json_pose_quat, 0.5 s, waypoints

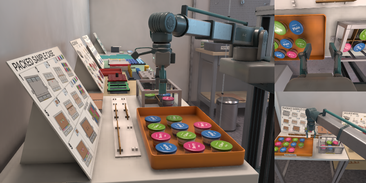R 651 519 117, 0 -1 -100, 1 -100 1, 56. Camera 832 1409 328, -11 -97 -24, -99 11 0
{"arm": {"position": [0.651, 0.519, 0.117], "rotation": [0.003, 1.000, 0.005, -0.001], "gripper": 0.056}}

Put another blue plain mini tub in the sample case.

{"arm": {"position": [0.692, 0.609, 0.070], "rotation": [0.000, 0.960, -0.280, -0.001], "gripper": 0.060}}
